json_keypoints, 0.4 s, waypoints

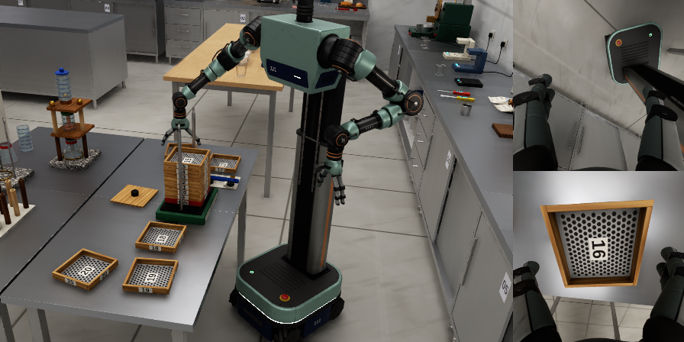R 212 -629 57, 0 0 -100, 78 -62 0, 126, tips 0 -92 134, 12 90 136, -12 90 136. L 123 280 163, 0 0 -100, -27 -96 0, 126, tips 0 75 145, 12 -74 147, -12 -74 147. Base. Camera 1456 1323 1085, -60 -66 -45, -75 65 4
{"right": {"points": [212.3, -628.7, 176.9, 154.9, -583.3, 57.0, 269.4, -674.0, 56.8], "thumb": [0.0, -91.9, 134.2], "index": [11.5, 90.1, 136.1], "middle": [-11.5, 90.0, 136.3]}, "left": {"points": [122.8, 280.1, 282.7, 102.9, 210.1, 162.5, 142.7, 350.7, 162.9], "thumb": [0.0, 75.1, 145.4], "index": [11.5, -74.1, 146.5], "middle": [-11.5, -74.1, 146.5]}, "base": [0.0, 0.0, 0.000]}

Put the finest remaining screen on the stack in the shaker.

{"right": {"points": [211.8, -629.2, 144.9, 155.2, -584.3, 24.4, 269.0, -676.0, 25.4], "thumb": [0.0, -92.5, 133.7], "index": [11.5, 90.1, 136.2], "middle": [-11.5, 90.0, 136.4]}, "left": {"points": [122.9, 280.0, 282.7, 103.0, 210.0, 162.5, 142.8, 350.6, 162.9]}, "base": [0.1, 0.2, 0.000]}
